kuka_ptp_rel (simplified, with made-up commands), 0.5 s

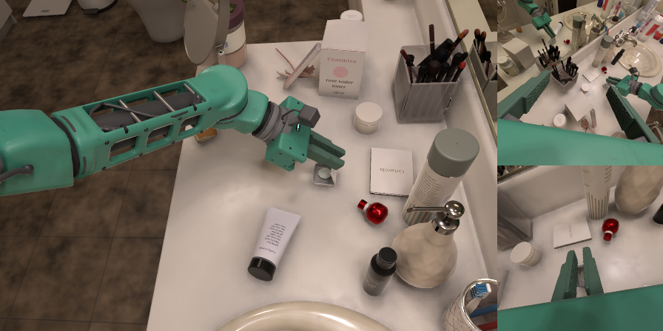R joints -50 -11 46 30 101 58 80, 459 55 57, 80 -11 -59, -14 -99 0, 12. L joints 35 -6 31 84 101 -126 147, 487 332 328, 47 -67 -57, -84 -54 -5, 104. Torso joints 485. Base. Camera 385 -345 642, -13 55 -82, 99 6 -11

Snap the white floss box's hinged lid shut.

R: PTP_REL {A1 -3.16, A2 2.36, A3 -4.90, A4 -1.39, A5 -2.74, A6 1.06, A7 5.81}
L: PTP_REL {A1 -0.02, A2 0.05, A3 -0.01, A4 -0.03, A5 -0.02, A6 0.04, A7 -0.02}
